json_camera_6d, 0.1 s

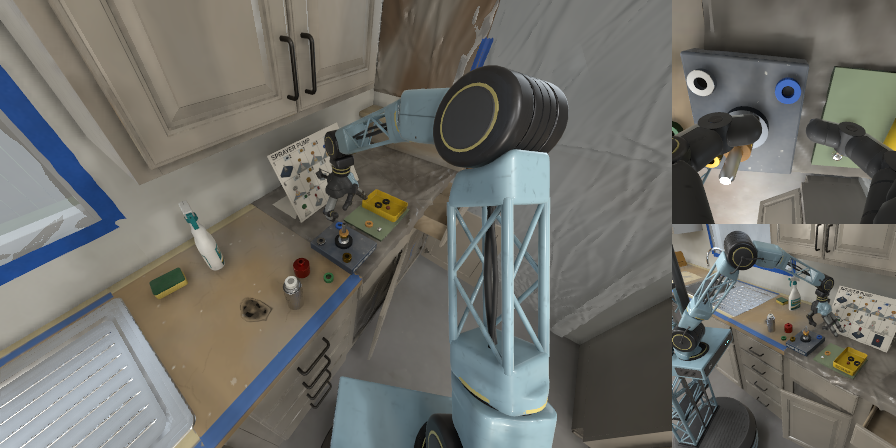R 16 -42 917, 0 72 69, 60 -55 58, 38, tips 0 -32 157, 30 124 157, 0 30 160, -30 125 157. Base. Head 10 44. Camera 1641, 0 -72 -70
{"arm": {"position": [0.016, -0.042, 0.917], "rotation": [-0.800, -0.416, 0.433, 0.600, -0.552, 0.579], "gripper": 0.038, "thumb": [0.000, -0.032, 0.157], "index": [0.030, 0.124, 0.157], "middle": [0.000, 0.030, 0.160], "ring": [-0.030, 0.125, 0.157]}, "base": [0.000, 0.000, 0.000], "head": [0.167, 0.771]}

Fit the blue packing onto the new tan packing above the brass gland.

{"arm": {"position": [0.016, -0.023, 0.945], "rotation": [-0.765, -0.450, 0.461, 0.644, -0.532, 0.550], "gripper": 0.038, "thumb": [0.000, -0.032, 0.158], "index": [0.030, 0.124, 0.157], "middle": [0.000, 0.030, 0.161], "ring": [-0.030, 0.125, 0.157]}, "base": [0.000, 0.000, 0.000], "head": [0.166, 0.770]}
